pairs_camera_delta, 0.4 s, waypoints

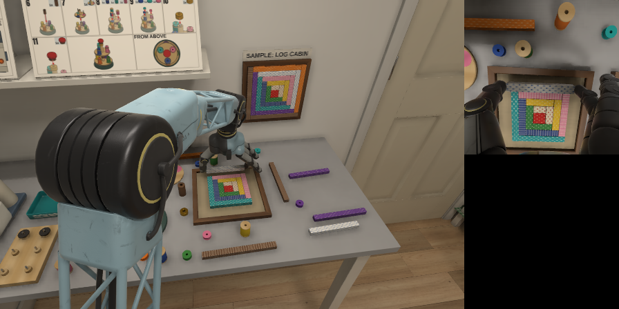R -22 41 948, -3 62 78, 99 -8 11, 134, tips 0 -82 176, 30 113 166, 0 76 178, -30 113 166. Camera 679, 1 -78 -63

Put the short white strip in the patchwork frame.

position x=+0 y=+5 z=+2 rotation rx=+0.6 ry=+0.0 rz=+0.0 grip=-15 thumb thumb_x=+0 thumb_y=+3 thumb_z=+1 index index_x=+0 index_y=+0 index_z=+0 middle middle_x=+0 middle_y=-6 middle_z=+1 ring ring_x=+0 ring_y=+0 ring_z=+0
